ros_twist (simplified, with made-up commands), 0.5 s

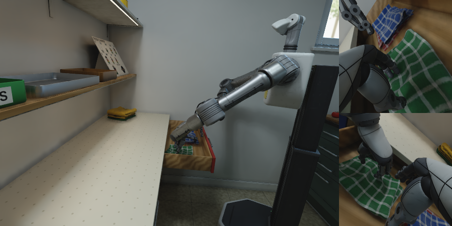R 540 24 812, 5 3 -100, 89 45 6, 104, tips 9 -10 133, 25 113 135, 7 113 135, -11 113 132. L 599 151 724, 20 6 -98, -37 93 -2, 51, tips 13 -17 134, 25 -84 136, 6 -84 135, -11 -85 131. Base. Camera 141 1264 1313, 43 -87 -26, -89 -46 7

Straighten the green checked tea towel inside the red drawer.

right_twist: {linear: {x: 0.000, y: 0.000, z: 0.000}, angular: {x: 0.00, y: 0.00, z: 0.00}}
right_gripper: {position: 0.104}
right_thumb: {thumb_x: 0.000, thumb_y: 0.000, thumb_z: 0.000}
right_index: {index_x: 0.000, index_y: 0.000, index_z: 0.000}
right_middle: {middle_x: 0.000, middle_y: 0.000, middle_z: 0.000}
right_ring: {ring_x: 0.000, ring_y: 0.000, ring_z: 0.000}
left_twist: {linear: {x: 0.002, y: 0.001, z: -0.029}, angular: {x: 0.01, y: -0.01, z: 0.00}}
left_gripper: {position: 0.051}
left_thumb: {thumb_x: 0.000, thumb_y: 0.000, thumb_z: 0.000}
left_index: {index_x: 0.000, index_y: 0.000, index_z: 0.000}
left_middle: {middle_x: 0.000, middle_y: 0.000, middle_z: 0.000}
left_ring: {ring_x: 0.000, ring_y: 0.000, ring_z: 0.000}
cmd_vel: {linear: {x: 0.000, y: 0.000}, angular: {z: 0.000}}
